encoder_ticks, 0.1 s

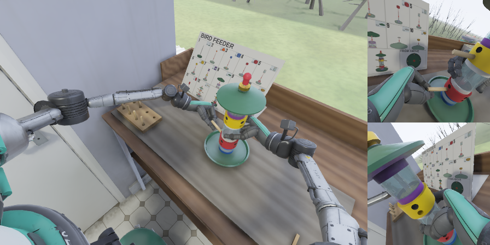R joints 89 21 -121 47 16 56 147, 582 -1 1074, -48 79 -39, 85 52 1, 42, tips 15 16 124, 25 71 125, 6 75 124, -11 44 55, -22 42 50. L joints 62 36 -71 64 121 -37 4, 610 70 1009, -18 -79 -59, -98 20 3, 0, tips 14 -40 125, 17 -51 125, 6 -44 68, -10 -40 61, -21 -40 55. Torso joints 367. Base. Camera 200 -159 1538, 48 47 -74, 69 -73 -1
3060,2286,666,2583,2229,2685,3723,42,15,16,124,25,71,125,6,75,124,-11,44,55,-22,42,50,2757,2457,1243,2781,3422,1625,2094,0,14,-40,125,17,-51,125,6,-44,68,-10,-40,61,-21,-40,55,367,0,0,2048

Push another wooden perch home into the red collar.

3058,2286,666,2580,2230,2688,3725,27,17,63,107,21,48,117,5,53,115,-10,43,56,-22,42,51,2755,2454,1241,2781,3420,1629,2095,0,15,-46,124,17,-48,124,6,-44,68,-10,-41,61,-21,-40,55,367,0,0,2048
